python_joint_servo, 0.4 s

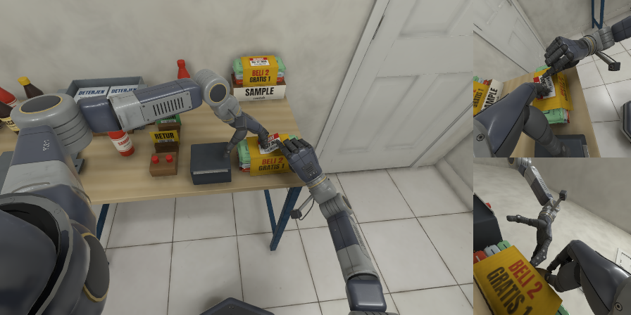R joints 1 23 -17 51 141 -61 -155, 589 42 103, 73 67 -13, -16 36 92, 0, tips 15 35 124, 17 52 126, 6 44 68, -10 42 60, -22 40 55. L joints 42 81 -93 81 90 -59 -6, 538 136 97, -18 5 -98, -69 70 17, 96, tips 15 19 119, 21 -113 120, 4 -112 122, -12 -114 118, -28 -111 98. Torso joints 582. Base. Head 18 51. Camera 105 25 618, 60 19 -78, 31 -95 0
right.servo_j([0.013, 0.404, -0.300, 0.894, 2.464, -1.062, -2.698])
right.gripper.move(0.000)
right.move_thumb(0.015, 0.035, 0.124)
right.move_index(0.017, 0.052, 0.126)
right.move_middle(0.006, 0.044, 0.068)
right.move_ring(-0.010, 0.042, 0.060)
right.move_little(-0.022, 0.040, 0.055)
left.servo_j([0.727, 1.415, -1.617, 1.412, 1.566, -1.033, -0.108])
left.gripper.move(0.096)
left.move_thumb(0.015, 0.019, 0.119)
left.move_index(0.021, -0.113, 0.120)
left.move_middle(0.004, -0.112, 0.122)
left.move_ring(-0.012, -0.114, 0.118)
left.move_little(-0.028, -0.111, 0.098)
torso.move(0.582)
base.move(0.000, 0.000, 0.000)
head.move(0.315, 0.891)

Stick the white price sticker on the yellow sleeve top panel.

right.servo_j([0.013, 0.406, -0.300, 0.891, 2.464, -1.062, -2.697])
right.gripper.move(0.011)
right.move_thumb(0.015, 0.025, 0.124)
right.move_index(0.015, 0.061, 0.126)
right.move_middle(0.006, 0.044, 0.073)
right.move_ring(-0.010, 0.040, 0.064)
right.move_little(-0.022, 0.040, 0.057)
left.servo_j([0.715, 1.415, -1.621, 1.396, 1.572, -1.045, -0.111])
left.move_thumb(0.015, 0.020, 0.119)
left.move_middle(0.003, -0.117, 0.122)
left.move_ring(-0.012, -0.114, 0.117)
head.move(0.312, 0.891)
